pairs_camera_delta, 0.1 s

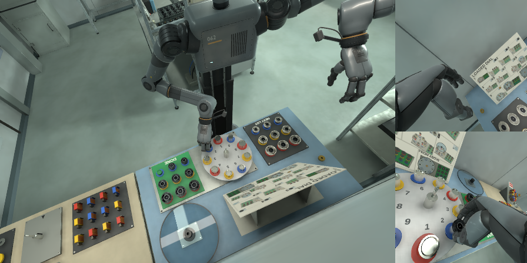R 56 70 1007, 13 53 83, -26 83 -49, 31, tips 17 23 123, 26 71 124, 6 70 125, -13 40 63. L 463 -136 622, 14 54 83, -23 -80 55, 61, tips 17 -7 124, 27 -85 125, 6 -85 125, -13 -40 66. Base. Camera 932, -14 -54 -83

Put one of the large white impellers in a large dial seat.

R: position x=-13 y=-4 z=-17 grip=-15 thumb thumb_x=+1 thumb_y=+9 thumb_z=-2 index index_x=+0 index_y=-5 index_z=-1 middle middle_x=+0 middle_y=-6 middle_z=-2 ring ring_x=+0 ring_y=+0 ring_z=-2 | L: position x=+8 y=+21 z=+49 rotation rx=+0.2 ry=+0.8 rz=+1.3 grip=+1 thumb thumb_x=+0 thumb_y=+0 thumb_z=+0 index index_x=+0 index_y=+0 index_z=+0 middle middle_x=+0 middle_y=+0 middle_z=+0 ring ring_x=+0 ring_y=+0 ring_z=+1 | base forward=+0 left=+0 turn_left=+0.0
